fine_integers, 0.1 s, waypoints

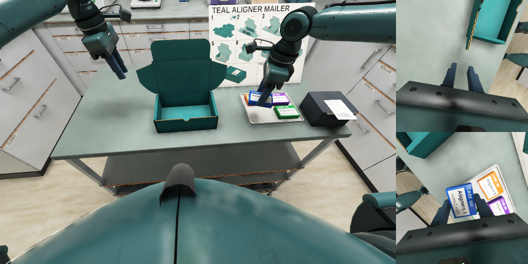R 499 -250 982, 3 9 -100, 94 -34 0, 55. L 584 193 1042, 0 -17 -99, -100 -1 0, 26. Base. Head -5 52. Camera 104 -6 1321, 61 -5 -79, -9 -100 0
49902,-24953,98206,-25185,-17736,-1226,5522,58437,19345,104203,21476,-21159,1825,2633,0,0,0,-888,9070

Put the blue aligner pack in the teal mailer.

49715,-22214,98506,-27377,-14345,-1338,5302,58490,19341,104201,21477,-21162,1827,2634,-15,16,-1,-743,9007
